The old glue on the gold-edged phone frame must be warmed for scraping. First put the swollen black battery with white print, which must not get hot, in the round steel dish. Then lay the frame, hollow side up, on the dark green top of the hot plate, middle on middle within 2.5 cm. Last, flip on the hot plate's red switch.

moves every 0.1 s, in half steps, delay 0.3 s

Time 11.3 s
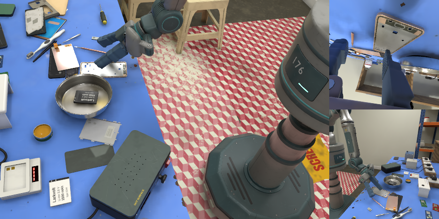C551 R463653415425565485517497401080e545523420

R502498498
R502498498
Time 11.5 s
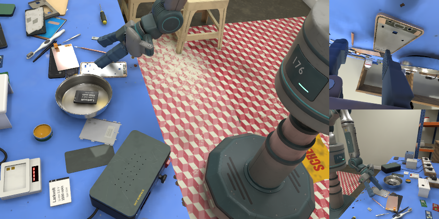C551 R463653415425565486517497401080e545523420

hold
hold
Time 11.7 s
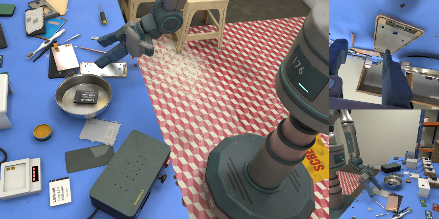C551 R463653415425565486517497401080e544523420

hold
R504498498
R506500500
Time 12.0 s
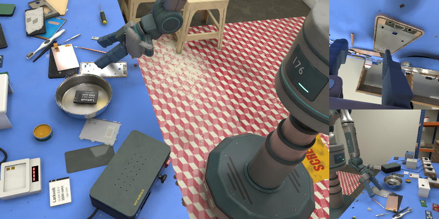C551 R463654415425565486517498401080e544523420

R508502499
R508502499
R506504500
R504506500
